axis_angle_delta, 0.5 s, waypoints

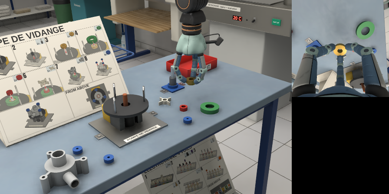R 465 27 78, -1 1 -100, -49 87 1, 29, tips 0 -23 146, 20 11 146, -20 11 146. Base. Camera -247 751 514, 72 -54 -44, -62 -78 -5

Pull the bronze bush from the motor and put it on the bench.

position: 0.1 -0.5 -5.5; rotation: -0.81 -0.59 0.00 0.4; gripper: 1.4; thumb: 0.0 0.7 -0.3; index: -1.0 -0.6 -0.5; middle: 1.1 -0.6 -0.5
